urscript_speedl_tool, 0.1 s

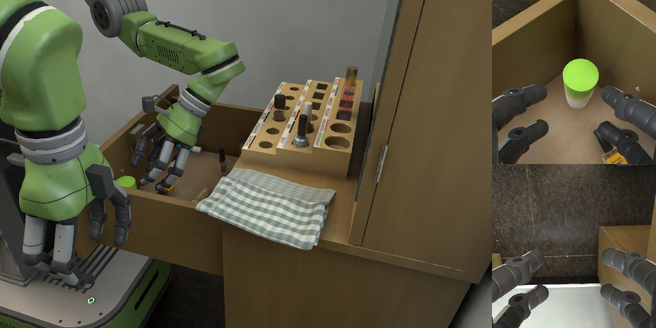R -184 358 321, 0 100 0, 30 0 95, 50, tips 18 -33 147, 18 33 147, -18 33 147, -18 -33 147. L -188 453 613, -57 76 -31, -47 0 88, 47, tips 18 31 147, 18 -32 147, -18 -32 147, -18 31 146. Base. Camera 564, 1 57 82, 100 -1 0

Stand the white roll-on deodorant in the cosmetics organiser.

speedl(in_tool([0.000, 0.000, 0.000, 0.00, 0.00, 0.00]), a=5) # right
rq_move(153) # right
set_thumb([0.000, 0.000, 0.000]) # right
set_index([0.000, 0.000, 0.000]) # right
set_middle([0.000, 0.000, 0.000]) # right
set_ring([0.000, 0.000, 0.000]) # right
speedl(in_tool([0.001, 0.015, 0.036, -0.01, -0.01, 0.04]), a=5) # left
rq_move(161) # left
set_thumb([0.000, 0.000, 0.000]) # left
set_index([0.000, 0.000, 0.000]) # left
set_middle([0.000, 0.000, 0.000]) # left
set_ring([0.000, 0.000, 0.000]) # left
set_base([0.000, 0.000, 0.00])
